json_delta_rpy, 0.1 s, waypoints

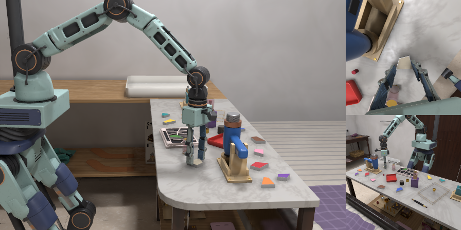R 614 -63 31, 0 -1 -100, -62 -78 1, 51. Base. Camera 594 -1303 537, -5 96 -28, 100 5 2

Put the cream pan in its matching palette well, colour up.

{"arm": {"position": {"x": 0.0, "y": 0.1, "z": 1.0}, "grip": 0.30}}
